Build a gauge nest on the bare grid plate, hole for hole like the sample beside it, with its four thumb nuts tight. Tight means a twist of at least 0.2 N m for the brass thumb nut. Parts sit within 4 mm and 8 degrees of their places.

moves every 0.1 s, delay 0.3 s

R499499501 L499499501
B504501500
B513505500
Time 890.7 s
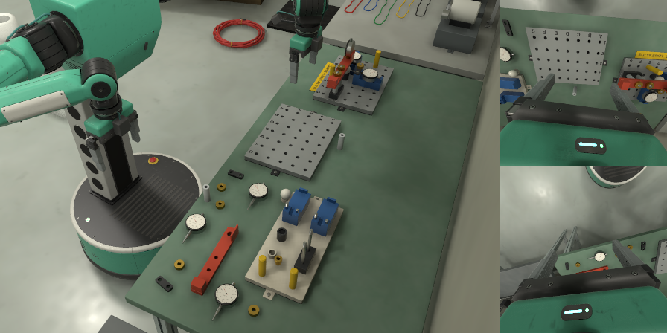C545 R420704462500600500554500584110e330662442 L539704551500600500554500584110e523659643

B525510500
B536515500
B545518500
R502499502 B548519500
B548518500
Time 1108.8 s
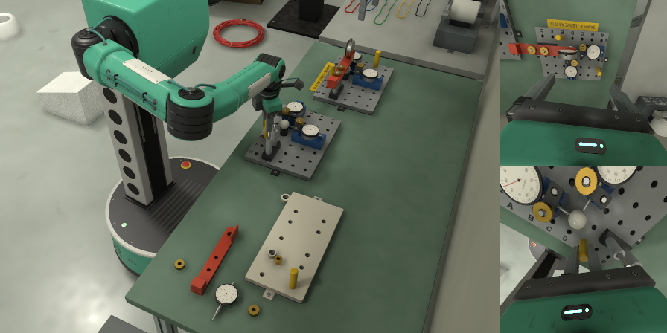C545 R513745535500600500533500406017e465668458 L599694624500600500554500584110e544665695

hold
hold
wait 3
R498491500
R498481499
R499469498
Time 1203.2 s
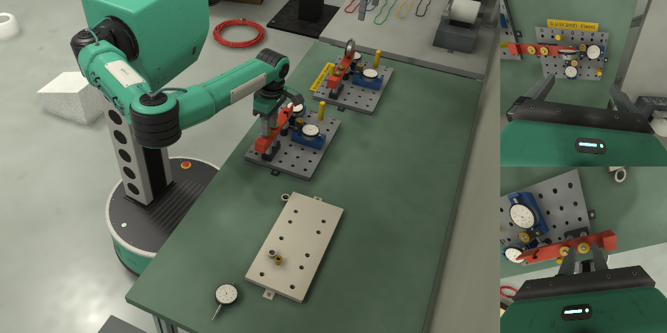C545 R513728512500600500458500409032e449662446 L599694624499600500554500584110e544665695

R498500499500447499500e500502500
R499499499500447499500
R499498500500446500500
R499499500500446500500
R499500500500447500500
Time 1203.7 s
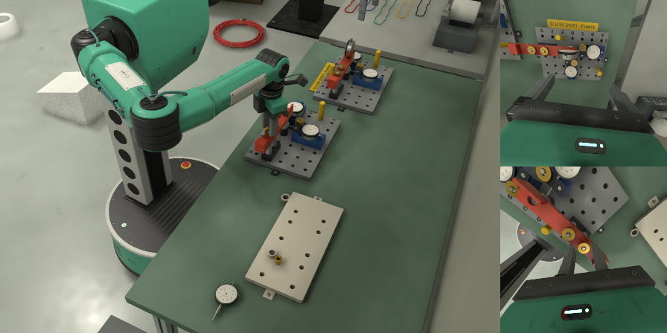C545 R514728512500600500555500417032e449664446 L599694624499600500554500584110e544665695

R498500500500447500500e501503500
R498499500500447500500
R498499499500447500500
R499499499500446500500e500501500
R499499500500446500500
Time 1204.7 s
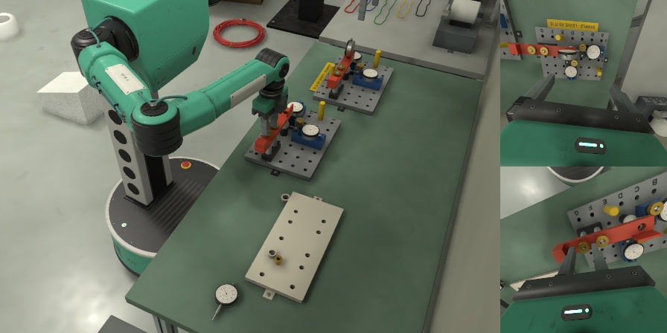C545 R514728512500600500549500587032e449667445 L599694624500600500554500584110e544665695

R499509500500468500500
R499510500500482500500
R499505500500493500500
hold
hold
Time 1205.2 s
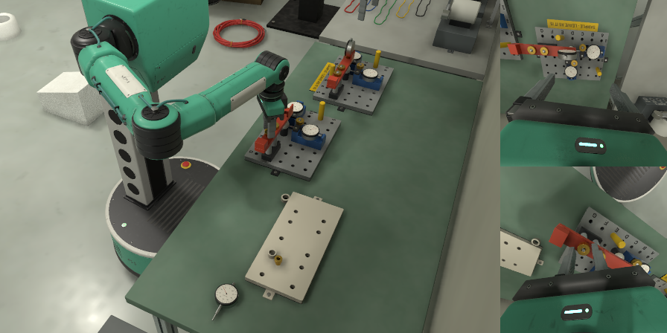C545 R514731512499600500471500596032e449669445 L599694624499600500554500584110e544664695

R498499499500500500482
hold
hold
R499499500
R499499500500512500500
R499499500500533499500e501498501
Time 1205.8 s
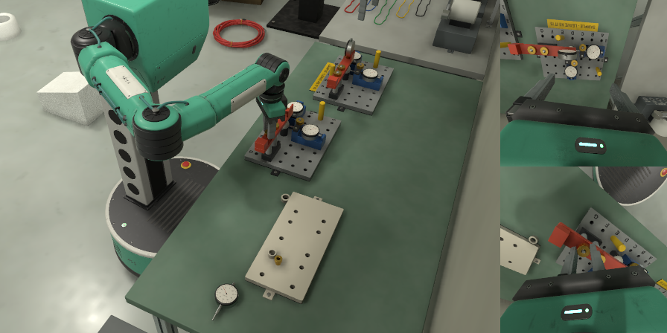C545 R514732512499600500468500595025e449670445 L599694624500600500554500584110e544664695

R499499500500548499500
R499499500500552500500
R499499500500552500500
R499499500500553500500e501496501
R499499500500553500500
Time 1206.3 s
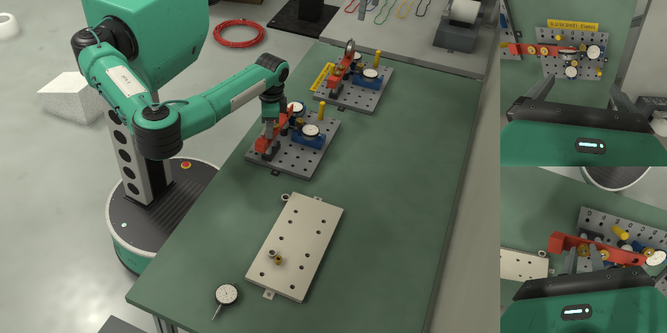C545 R514732512500600500511500599024e449670445 L599694624500600500554500584110e544665695

R499499500500552500500
R499499500500552500500
R498499500500552500500
R498499500500552500500
R499499500500552500500
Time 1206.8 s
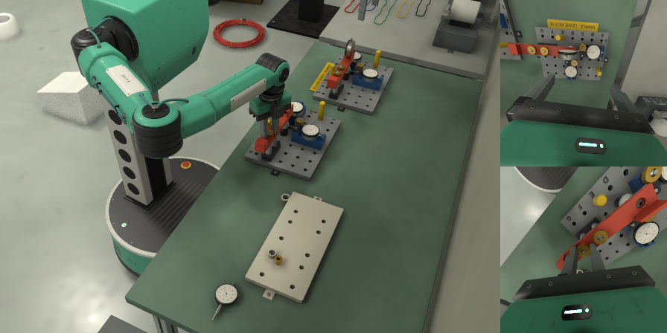C545 R514732512499600500590501544024e449669446 L599694624500600500554500584110e544665695

R499499500500552500500e501495501
R499498500500552500500
R499498500500552500500
R499498500500553500500
R498498500500552500500
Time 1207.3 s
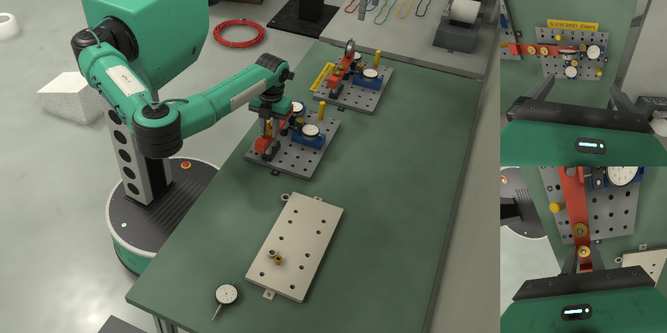C545 R514732512500600500586500449024e449668446 L599694624500600500554500584110e544665695

R498498500500552500500
R498498500500552500500
R499498500500553500500e501496501
R499498500500552500500
R498498500500552500500
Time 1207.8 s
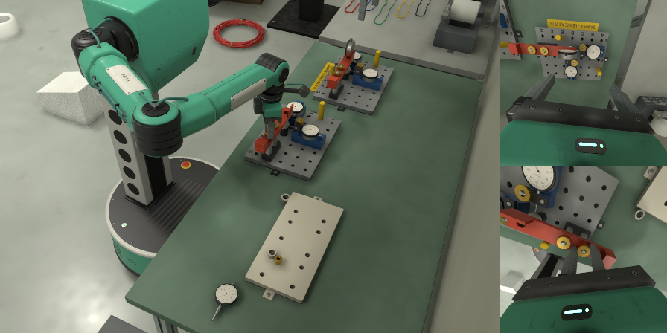C545 R514732512500600500503500400024e449667446 L599694624500600500554500584110e544665695

R498498500500552500500
R498498500500552500500
R499498500500552500500
R499498500500553500500e502497501
R498498500500541500500
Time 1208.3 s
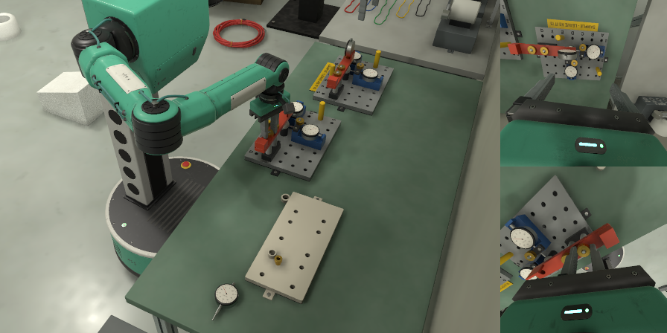C545 R514732512500600499418500443024e449666446 L599694624500600500554500584110e544665695

R498498500500519500500
hold
hold
R499498500501500500510
R499498500501500500507
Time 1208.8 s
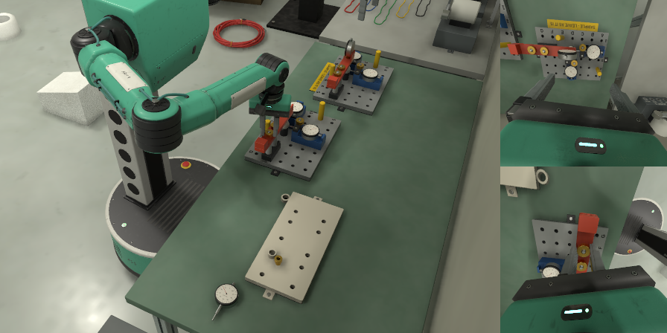C545 R514732512500600499401500516024e449665446 L599694624499600500554500584110e544664695

R498498500500500500500
hold
R499499499500498500500
R499494499500492500500
R498489500500482500500
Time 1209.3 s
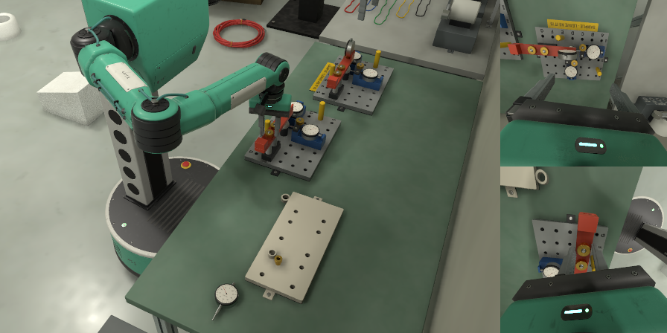C545 R514731512500600500401500517031e449665446 L599694624500600500554500584110e544664695

R498492500500467500500
R499496500500454500500
R499499499500448500500e500500500
R499500499500446500500
R499499500500446500500
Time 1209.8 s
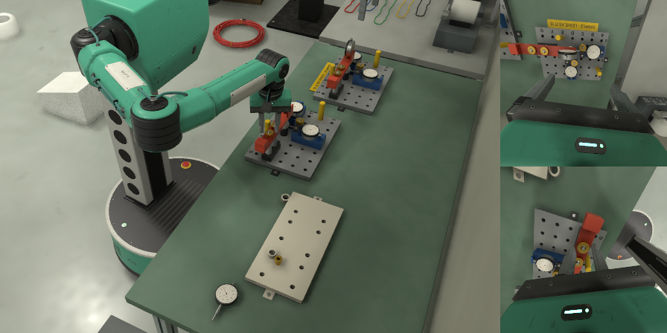C545 R513729512500600500401499488031e449664446 L599694624500600500554500584110e544664695

R499499500501447499500
R498499500501447499500
R498499500500446500500e501502500
R499499500500446500500
R499500500500447500500
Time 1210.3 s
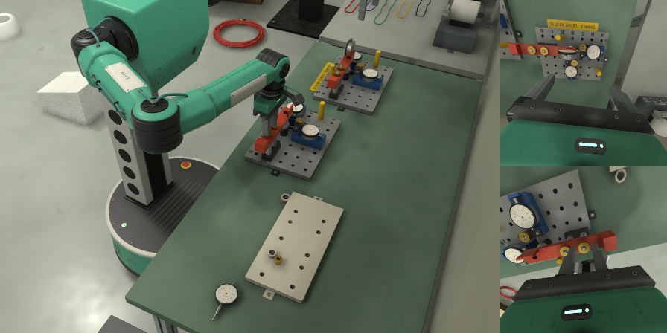C545 R514728512500600500458500409031e449666446 L599694624500600500554500584110e544665695

R498500499500447500500
R499499499500447499500e500502500
R499499500500446499500
R498499500500447500500
R498499500500447500500
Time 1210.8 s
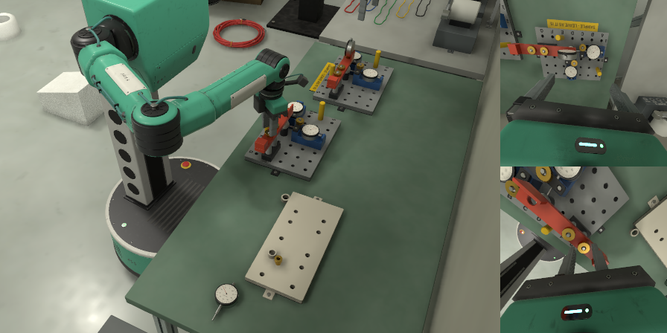C545 R514728512499600500555500417031e449667445 L599694624499600500554500584110e544664695

R499500500500447500500e501500501
R499499500500446500500
R499499500500446500500
R499499499500447500500
R498499499500447500500e501502500
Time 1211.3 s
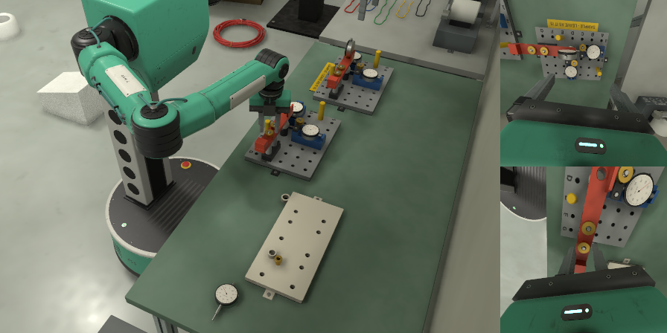C545 R513729512500600500600500503031e449668445 L599694624500600500554500584110e544665695

R498499500500447500500
R498500500500447500500
R499500500500447500500
R499500499500449500500
R499506500500461500500
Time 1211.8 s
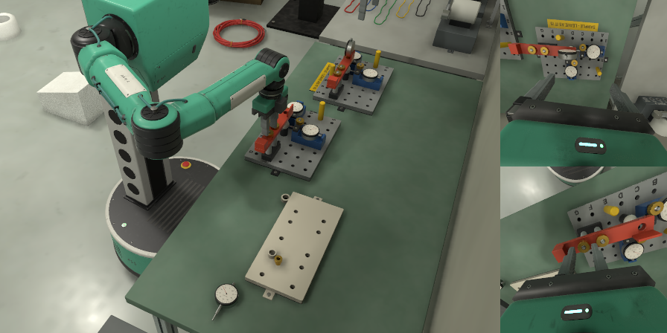C545 R514728512500600500549500587031e449669445 L599694624500600500554500584110e544664695

R499510500500475500500e501504501
R499507500500488500500
hold
hold
R498500500500500500482
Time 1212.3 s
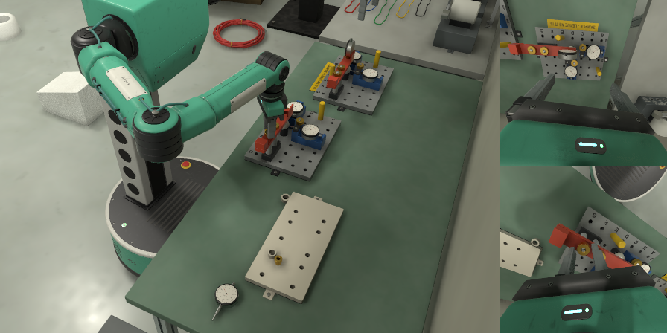C545 R514731512500600500472500596031e449671445 L599694624500600500554500584110e544665695

hold
hold
hold
R498499500500504500500
R498499500500522500500
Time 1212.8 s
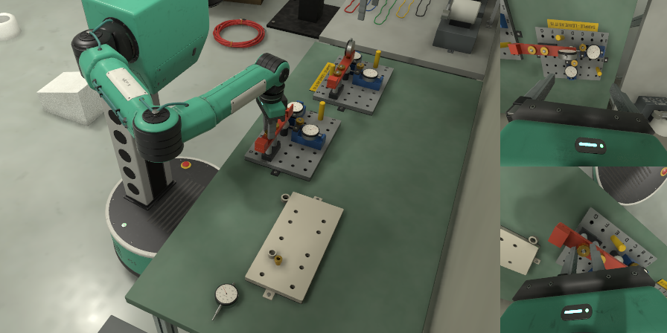C545 R514732512499600500468500595025e449671445 L599694624500600500554500584110e544666694

R498499500500542500500
R498499500500551500500
R498499500500552500500
R499499500500552500500
R499499500500552500500e501497500
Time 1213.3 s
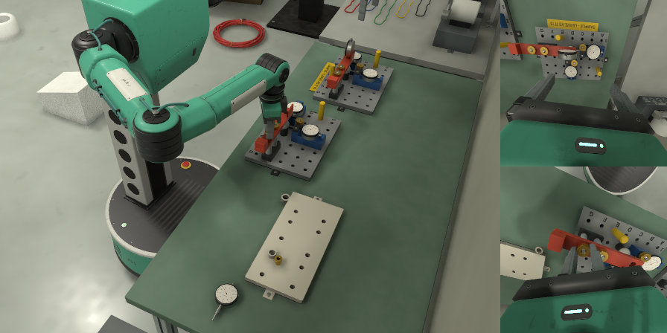C545 R514732512499600500502500600024e449671445 L599694624499600500554500584110e544666694

R498499500500552500500
R498499500500552500500
R498499500500552500500
R499499500500552500500
R499499500500553500500e501497501
